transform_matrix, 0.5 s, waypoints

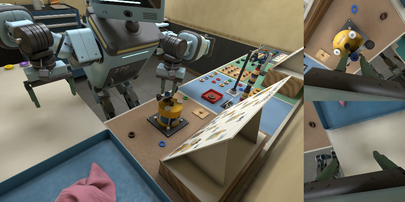R 295 -439 210, 0 0 -100, 0 -100 0, 110. L 467 -36 166, -1 0 -100, -87 -50 1, 36. Base. Camera 862 -513 577, -57 55 -61, 66 75 6
right matrix: 1.000 0.000 0.001 0.295 0.000 -1.000 0.000 -0.439 0.001 0.000 -1.000 0.210; gripper: 0.110
left matrix: 0.499 -0.866 -0.008 0.467 -0.866 -0.499 0.001 -0.036 -0.005 0.006 -1.000 0.166; gripper: 0.036
base: 0.000 0.000 0.000

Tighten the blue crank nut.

right matrix: 1.000 -0.001 0.001 0.295 -0.001 -1.000 0.000 -0.439 0.001 0.000 -1.000 0.210
left matrix: 0.851 -0.526 -0.003 0.434 -0.526 -0.851 0.006 0.004 -0.006 -0.003 -1.000 0.226; gripper: 0.070
